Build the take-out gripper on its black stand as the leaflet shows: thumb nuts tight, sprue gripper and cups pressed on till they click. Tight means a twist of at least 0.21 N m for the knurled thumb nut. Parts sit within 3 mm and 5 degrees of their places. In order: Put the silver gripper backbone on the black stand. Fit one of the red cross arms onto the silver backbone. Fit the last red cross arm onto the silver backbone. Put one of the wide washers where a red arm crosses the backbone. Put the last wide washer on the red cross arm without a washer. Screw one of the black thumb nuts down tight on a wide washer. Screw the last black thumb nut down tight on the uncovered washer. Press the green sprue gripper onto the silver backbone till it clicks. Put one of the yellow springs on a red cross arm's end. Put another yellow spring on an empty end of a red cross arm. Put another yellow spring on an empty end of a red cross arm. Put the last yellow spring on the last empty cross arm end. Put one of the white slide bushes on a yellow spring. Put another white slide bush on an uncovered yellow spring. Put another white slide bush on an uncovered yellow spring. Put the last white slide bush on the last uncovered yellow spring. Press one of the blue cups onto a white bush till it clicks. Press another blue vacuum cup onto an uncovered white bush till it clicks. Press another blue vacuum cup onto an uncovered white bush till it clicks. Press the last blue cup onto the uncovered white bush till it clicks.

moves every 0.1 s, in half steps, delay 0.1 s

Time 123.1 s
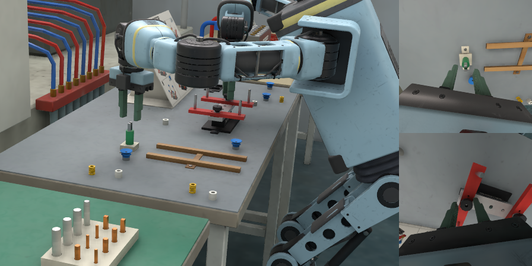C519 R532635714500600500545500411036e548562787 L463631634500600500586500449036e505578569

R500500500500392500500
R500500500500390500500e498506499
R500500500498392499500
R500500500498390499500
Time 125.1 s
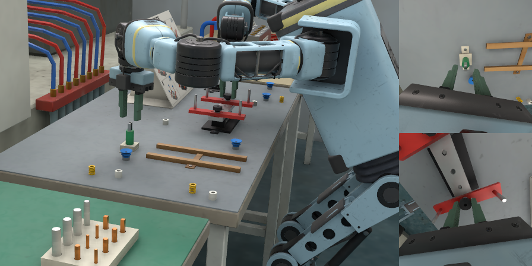C519 R532635714500600500408500540027e548568788 L463631634500600500586500449036e505578569

R500500500500588500500e502492501
R500500500500608500500
R499500502501608498500
R499500502501610498500e500494500
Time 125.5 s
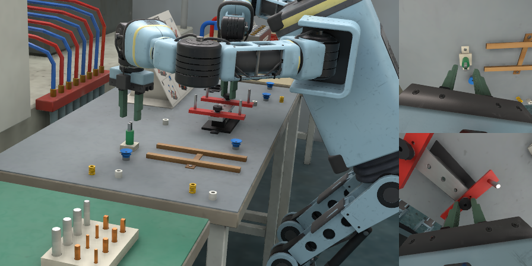C519 R532635714500600500441500581026e548567788 L463631634500600500586500449036e505577569

R499500502501610498500
R498500503501610498500
R498500503503610499500e501492498
R498500503503610499500
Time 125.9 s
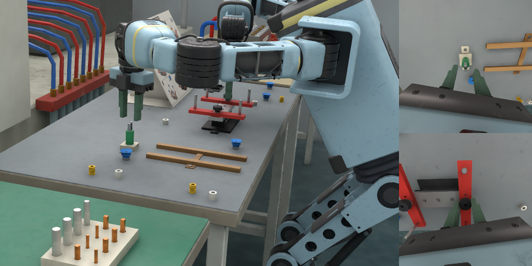C519 R532635714500600499518501598026e548567788 L463631634500600500586500449036e505578569

R498500503503610499500
R498500506503610499500e501490498
R498500506503610499500
R498500506503610499500
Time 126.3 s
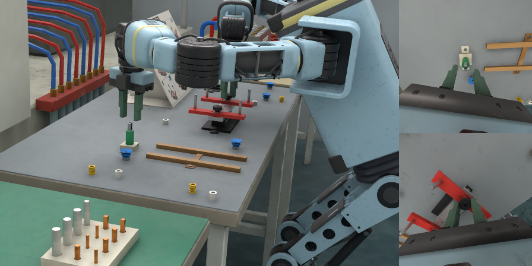C519 R532635713500600499589501545026e548565787 L463631634500600500586500449036e505578569

R500500507503610499500e501490498
R500500507502610497500
R501500506502610497500
R501500506503610499500e499494497
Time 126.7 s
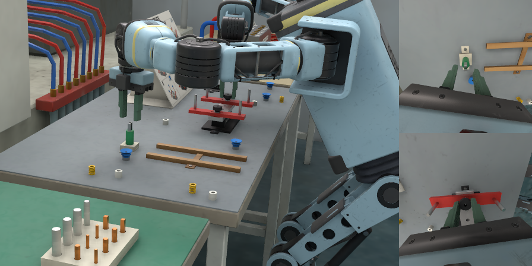C519 R531635713500600499597500476026e548564787 L463631634500600500586500449036e505578569

R501500506503610499500
R501500503501608498500e501490498
R501500503501610498500
R501500503501610498500
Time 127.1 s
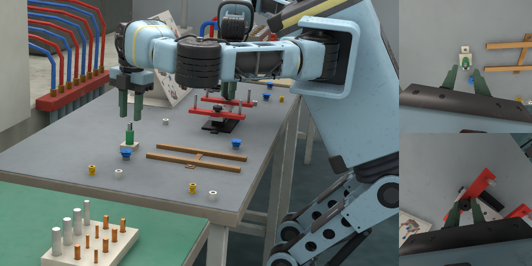C519 R532635714499600500540500408025e548562787 L463631634500600500586500449036e505577569

R501500503501610498500e502492501
R501500503501610498500
R501500503501610498500e501488498
R501500503501610498500
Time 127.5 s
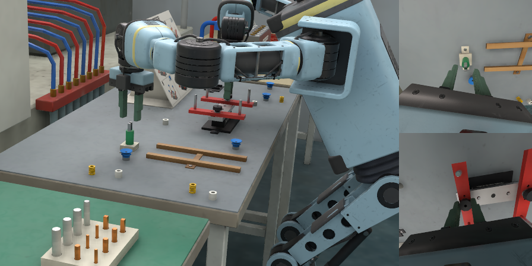C519 R532635714499600500469500405025e548561787 L463631634500600500586500449036e505578569

R502500504499610497500
R502500504499610497500e503492499
R501500506501602498500
R501500506501564498500
